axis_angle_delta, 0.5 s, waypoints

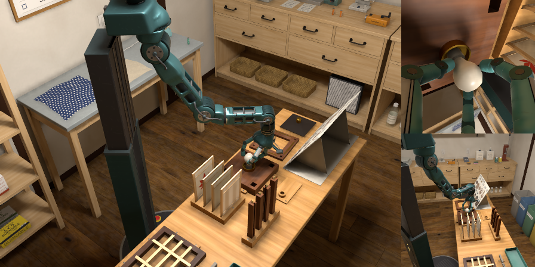R 438 8 100, -52 -18 -83, -77 -32 55, 46, tips 0 -32 152, 25 14 152, -29 17 154. Base. Camera 342 -1400 1407, -6 77 -63, 100 4 -5

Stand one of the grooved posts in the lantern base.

position: 0.0 0.0 1.3; gripper: 5.5; thumb: 0.0 -0.4 0.0; index: 0.6 0.3 0.1; middle: -0.2 0.1 -0.1
base: 0.0 0.0 0.1
